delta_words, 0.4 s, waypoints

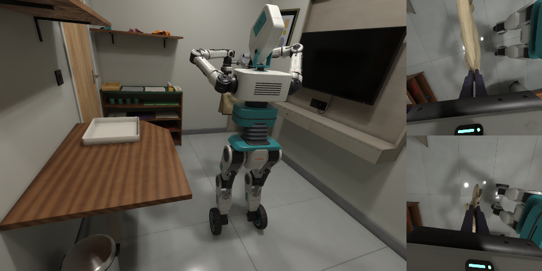R 403 284 1613, 0 100 1, 19 1 -98, 7. L 196 283 1573, 0 100 0, 19 0 -98, 6. Base. Camera 611, 3 42 91, 100 -7 0

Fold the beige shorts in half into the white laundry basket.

R left 1 up 1 near 1 tipaway 0 close 3 L left 1 up 1 tipaway 0 close 2 B500500480
